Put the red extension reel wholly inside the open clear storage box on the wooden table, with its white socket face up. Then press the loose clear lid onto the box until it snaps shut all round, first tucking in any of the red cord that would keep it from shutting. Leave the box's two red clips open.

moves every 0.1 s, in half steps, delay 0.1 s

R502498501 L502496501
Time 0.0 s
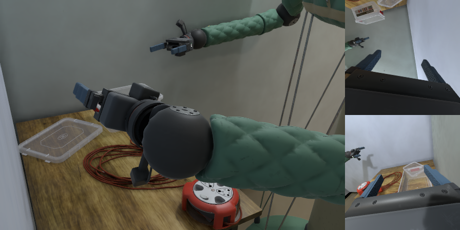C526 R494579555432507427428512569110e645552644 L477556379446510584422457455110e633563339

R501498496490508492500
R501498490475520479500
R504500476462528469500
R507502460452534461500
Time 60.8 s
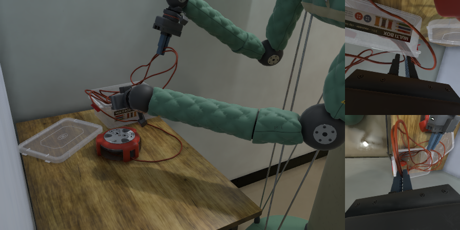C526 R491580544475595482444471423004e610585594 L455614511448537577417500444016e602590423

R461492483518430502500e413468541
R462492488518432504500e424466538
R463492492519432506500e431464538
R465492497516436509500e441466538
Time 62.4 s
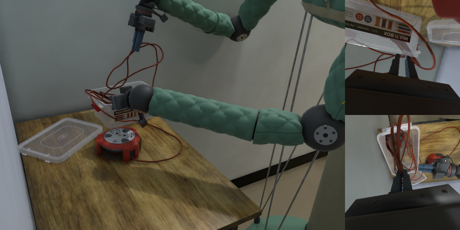C526 R470577544477596484561501420004e583566618 L456614510448537577417500444016e602590423

L502502501
hold
R499496504e496506488
Re503524465
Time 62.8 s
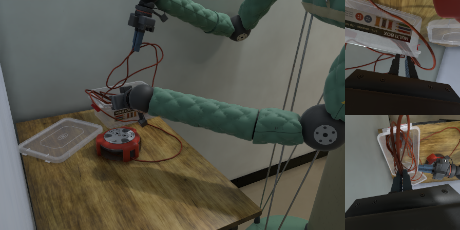C526 R470577545477596485561501420004e583566617 L456614510448537577417500444016e602590423

Re509540440
Re510546430
Re509544427
Re507540427 L504502495
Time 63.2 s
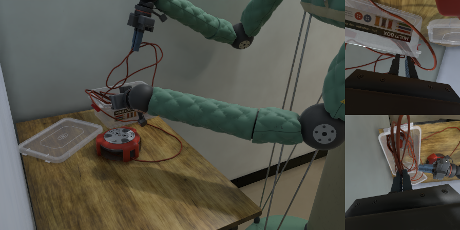C526 R470577545478596484561501421004e586575604 L456614511448537577417500444016e603590422

R503496499e507534427 L503502499
Re506532424
Re504530423
Re502526425 L503502499
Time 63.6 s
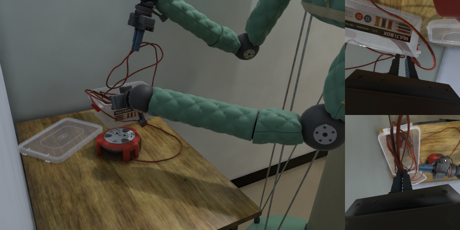C526 R470577545478596484561501421004e589582589 L456614511448537577417500444016e602590423

Re500522424
Re498520422
Re496518421
Re496512442
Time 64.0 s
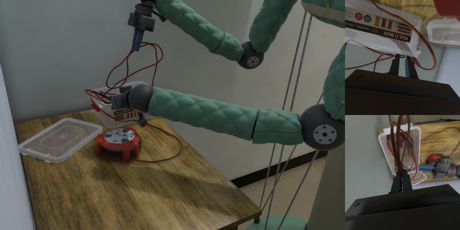C526 R470577545477596484561501421004e590587572 L456614510448537577417500444016e602590423

hold
hold
R501498498
R497508495503494497500
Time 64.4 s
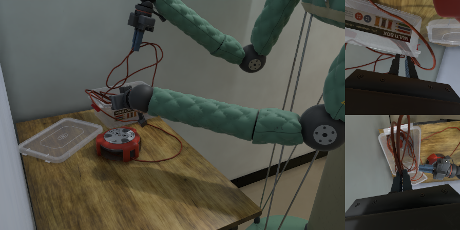C526 R470578545478596485561501420004e590588569 L456614511448537577417500444016e602590423

R494520492508488494500
R487538487514478490500
R480554485520470485500
R474562483523466482500
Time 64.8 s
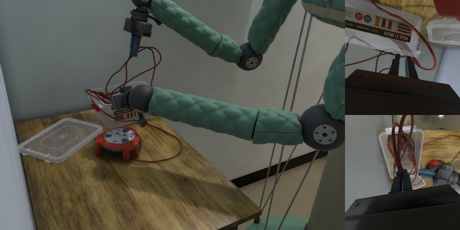C526 R466586543487599492572504431004e585585574 L456614510448537577417500444016e602590423

R476562484523466482500e447476520
R476560484522462484500e447476514
R476560484518458485500
R477558482511454485500
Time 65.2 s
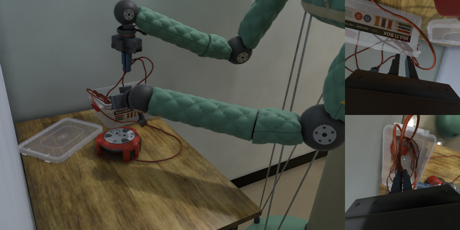C526 R461600540500600505589503454004e575580579 L455614511448537577417500444016e602590423

R475556479505450485500
R477546482497448489500
R479542480491446489500
R483540482489446490500
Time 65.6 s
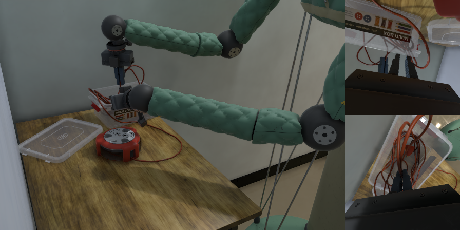C526 R455611536508599507599493490004e566575582 L455614510448537577417500444016e603590423

R483542482487448489500
R486548485488458492500
R489550488491470495500
R494552492496484499500
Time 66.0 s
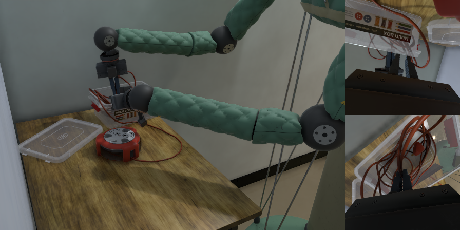C526 R452622533513599502596487523004e561572583 L455614510448537577417500444016e603590423

R496548494498494499500
R497540495
R499528497
R501514498
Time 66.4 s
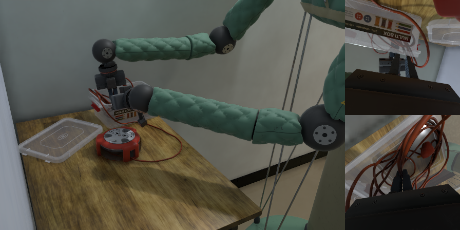C526 R451631533514599501596486526004e560572581 L455614510448537577417500444016e603590423

R501504498
hold
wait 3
R503498499502500501540
R503498499502500501540
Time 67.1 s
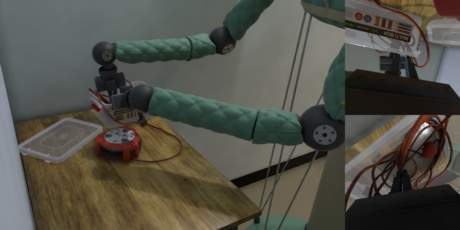C526 R451632533514599502596486525011e560572581 L456614510448537577417500444016e603590423

R503496499500500500540
R501496498499500502523
hold
R503496499500500500500
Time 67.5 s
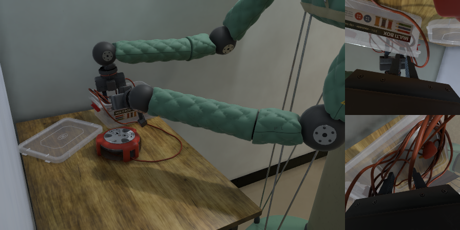C526 R451632533513599502596487525055e560572581 L455614510448537577417500444016e603590423

hold
hold
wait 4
R501490498e492498487
R501478498
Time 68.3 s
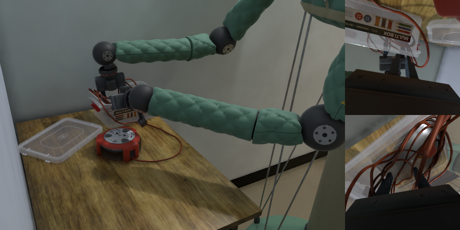C526 R451631533513599502596487525056e560572581 L455614510448537577417500444016e603590423

R503462499
R503446499499500502500
R503430499498502506500
R503418499495504509500
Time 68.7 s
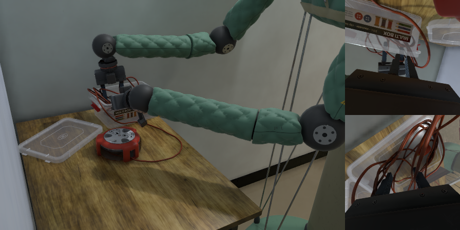C526 R451621533511599501596489525056e561572583 L455614510448537577417500444016e603590423

R503414497492508512500
R504412493491516514500
R507412492489524515500e515512492
R507416492488528517500e520516485
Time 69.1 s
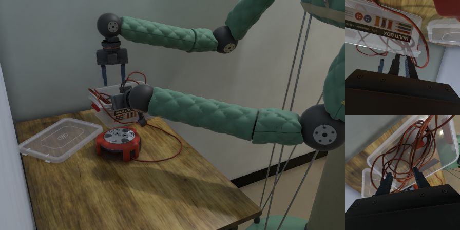C526 R451603532501600494599500514056e565573585 L456614510448537577417500444016e603590423

R506430494489526513500
R504446495492520510500
R501468496494512504500
R501488496
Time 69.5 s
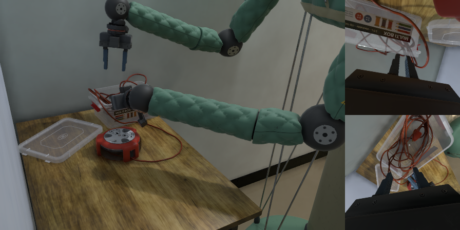C526 R452592531492599488600508499056e568575584 L456614510448537577417500444016e602590423

hold
hold
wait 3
R505496497
hold
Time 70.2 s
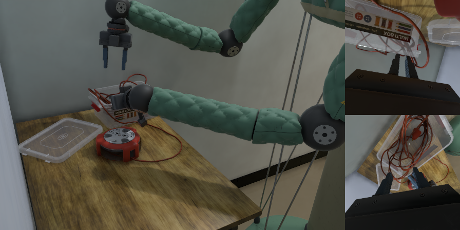C526 R452592531492599487600508499056e568575584 L456614511448537577417500444016e603590423

R503496499
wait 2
R505496497497512501500 L505500497484510511500
R508496496494526500500 L506498496468520525500
R513496494490534499500 L507494492459526535500
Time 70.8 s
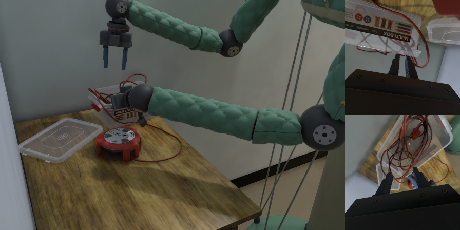C526 R453591531491599487599508493056e570577582 L456614511449540576415491448016e600589419

R517494493490536499500 L508490488454532538500
R525492494488538498500 L511482485451538541500
R529490495486542498500e534526454 L511476485450542543500e439468423
R536490493484546497500e541528446 L511472485449548546500e431460421
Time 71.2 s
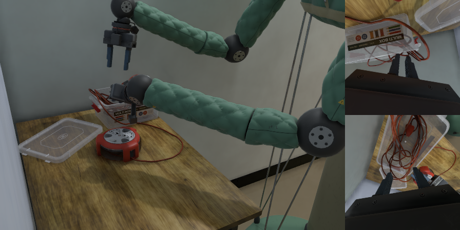C526 R456590530488597481594505465056e577582575 L457612508454551573414453479016e592585405

R541492490485546495500e543526445 L510472482449552546500e426454423
R545494485483548494500e548526438 L508472475446558548500e419444421
R545496479481548494500e546524431 L506476470447560546500e416436422
R543500472480550491500e545522420 L499480464449566546500
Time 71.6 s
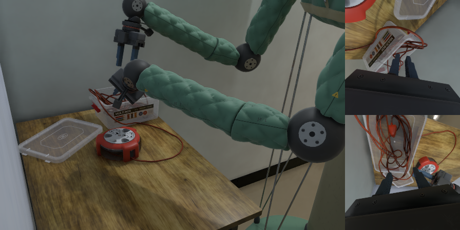C526 R464589528483595474576495435056e589588562 L459607504462564567438429533016e577575387

R538502466478552489500e544518411 L495486456449574546500
R535504463478552489500e541512406 L490492453450578543500
R534506461477554486500e541508400 L487494449450582543500
R532508460477552486500e538504397 L487496449455584540500
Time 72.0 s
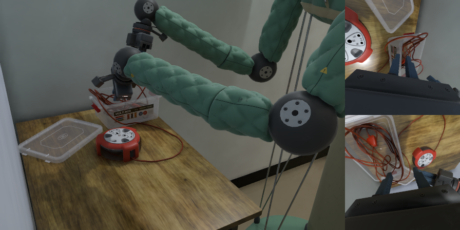C526 R472591521479592466545478413056e601592542 L457605495472576558494438578016e560557373

R530508459475552486500e536498404 L487496449458588539500
R528508459474552483500e535500444 L485496449458592537500
R528508459474552483500e533502483 L485498451462594534500
R530508461473550481500e533504494 L484500453465596531500
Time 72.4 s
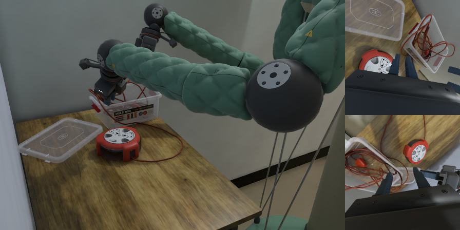C526 R478593512475587458506458409056e611592529 L454606484484587547560471575016e547541366

R530510461473548481496e533504502 L486502453468596525507
R525512462473548481500e530504510 L483504455472598522500
R523516461471546480487e531502502 L481510454475598519518
R517518461471544480500e526500498 L481516462478596516500
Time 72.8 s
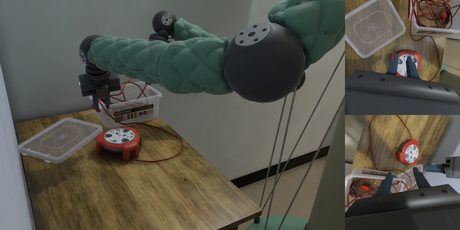C526 R483595503470582451468443424044e620593529 L450607473496594535598497519033e538529366

R514524463471542478488e523502501 L483524469481594513512
R508526469473540479500e515502511 L485526480484590510500
R504528474473538479488e510502509 L489528490487588506513
R498526480473534479500e503500499 L491528497491584503500
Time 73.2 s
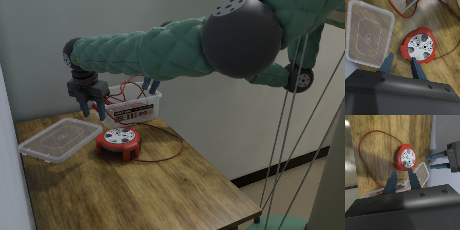C526 R486601495467577445438438451020e626594530 L446613467507597521588504453057e530524373

R495526482475532481491e499500497 L492528499493578502512
R495524484477530482500e498500499 L492528499496574501500
R496522486478528482491e495500509 L494526500496570499507
R497516489480524483500e494500500 L495518503497562497500
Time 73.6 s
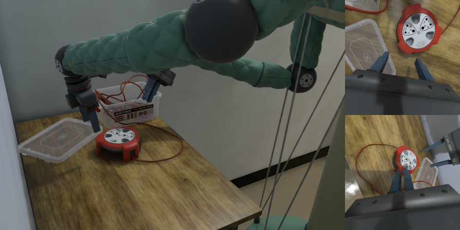C526 R484607491464571439421442479000e628594531 L444620466516598510548501412078e525522384

R499512491483520486500e492500498 L497516501499554496500
R498508493490512492500e490500499 L497510501499532497500
R499504496497504497500e487500502 L500506500500512500500
L500500500500502500500
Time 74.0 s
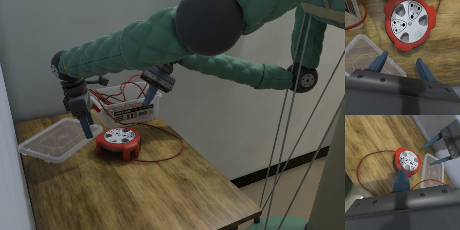C526 R483610489463568437415448494000e629594530 L442623466521598503518500402078e523522390

R502498501500500500500 L503498499500500500503
L502496501
hold
hold
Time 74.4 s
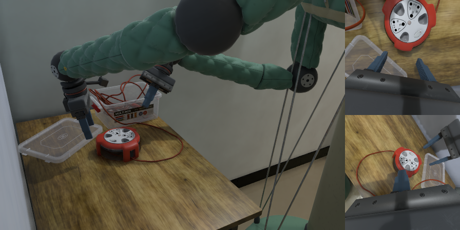C526 R483610489463568437415448494000e629594530 L442623466521598504518500402078e523522390

L502496501500498500503
L502496501500498500503
hold
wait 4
R501498504 L503496503
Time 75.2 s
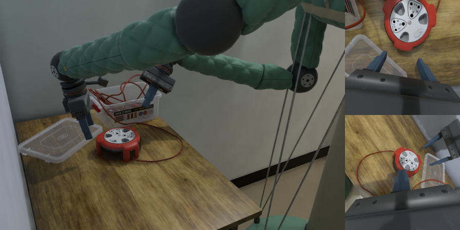C526 R483610489463568437415448494000e629594530 L442623466521598504519500402081e523522390

hold
hold
hold
L506508502
L509520503
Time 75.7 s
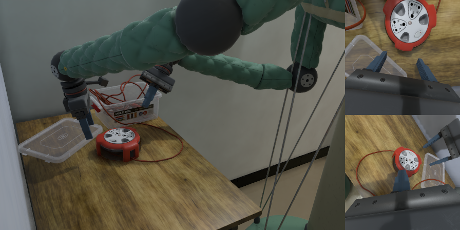C526 R483610489463568437415448494000e629594531 L442623466521598504519500402081e523522390

L513530504
L515534505
L518538504
L516538503
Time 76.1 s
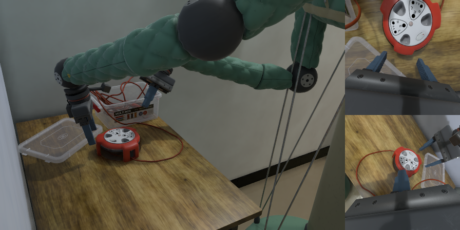C526 R483610489463568437415448494000e629594531 L445631467521598504519500402081e525527392

L513532504
L511526504
L508512501
hold
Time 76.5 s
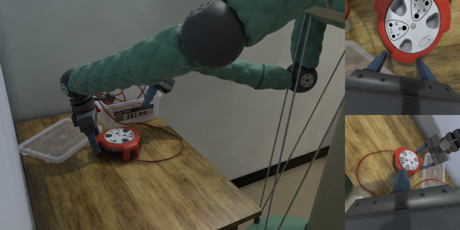C526 R483610489463568437415448494000e629594531 L447638467521598504519500402081e526530394

L502496501
L502496501500500500460
L502496501500500500460
L502496501500500500460
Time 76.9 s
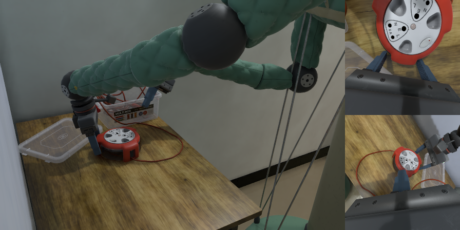C526 R483610489463568437415448494000e629594531 L447638467521598504519500402062e526530394

L502496501500500500468
hold
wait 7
L504496493500486500500
L508494484500472500500
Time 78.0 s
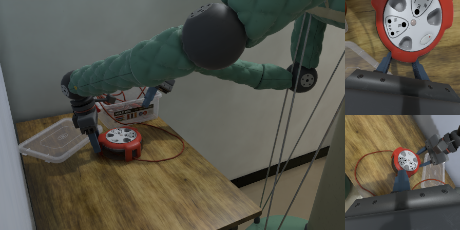C526 R483610489463568437415448494000e629594531 L447638467521598505522500402054e526530393

L510488476500464500500
L512484477500460500500
L513482473500456500500
L518482470501452498500e517504461
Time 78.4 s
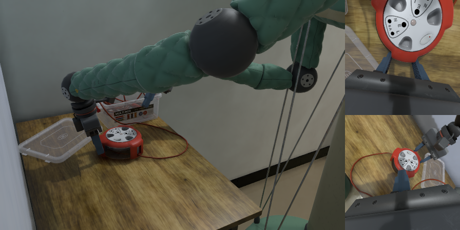C526 R483610489463568437415448494000e629594531 L449636462517598510550500413054e530531383

R495502490 L523486470501448498500e523504457
R486508479500502500500 L527492469501446498500e527508456
R475514460500504500500e465502510 L531498470501446498500
R469520448500506500500e457502515 L532500475501448498500
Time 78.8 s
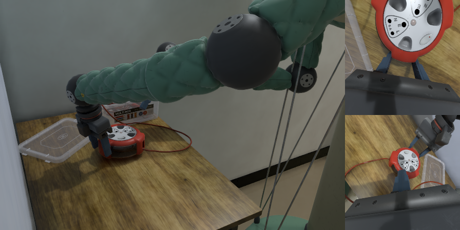C526 R480612484462568437414448495000e626594530 L455635455513598516579500439054e537532371

R464524442500506500500e455498489 L532502481500450500500
R461524439e449496488 L532504487500450500500
R464524442500504500500e446498503 L528504490502454501500
R465522446499506502500e449496494 L529504495503458499500
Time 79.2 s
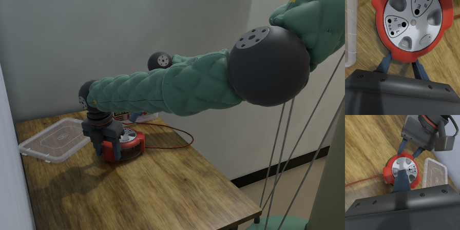C526 R472618471460568439414449498000e617593530 L461637451505598519596500472054e544534362

R468522451499506502500e453494489 L527504496501464498500
R469518454500504500500e448494506 L523500499501470498500
R477514467500504500500e453494510 L515498501502482501500
R483508480
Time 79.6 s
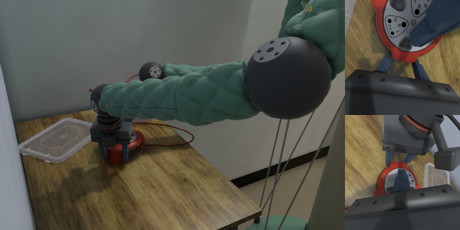C526 R465623461458568440414448501000e610593531 L465638450502598521600500493054e549536358

R494504487
hold
hold
R501496503
hold
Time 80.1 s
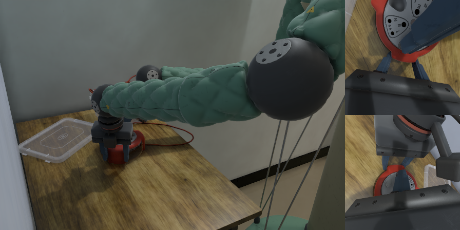C526 R464624459457568440415448502000e609592529 L465638450502598521600500493054e549536358

hold
L501496503
R501496504
hold
R501496503 L501498503
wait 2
R499504502
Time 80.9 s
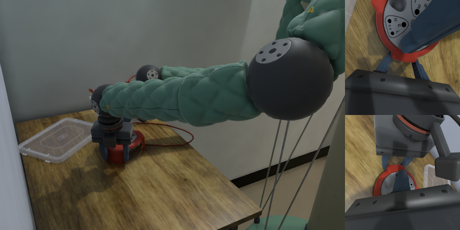C526 R464624460457568440415448502000e608592530 L465638451502598521600500493054e549536358

R499510502
R499512504
R501512503
R501510503
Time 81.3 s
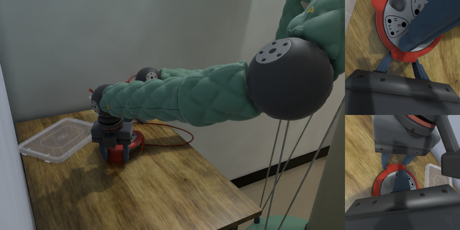C526 R463626460458568441414448502000e608592530 L465638451502598521600500493054e549536358

R499508502
R488502504
R473500510
R463500530
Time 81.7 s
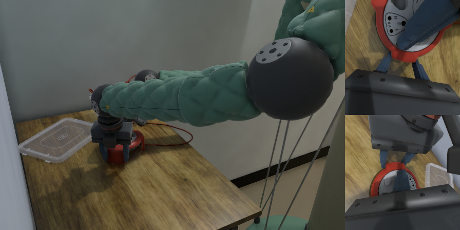C526 R461628460457568440415448502000e605592530 L465638451501598521600500494054e549537358

R462498551
R480498567
R505500575
R535502566
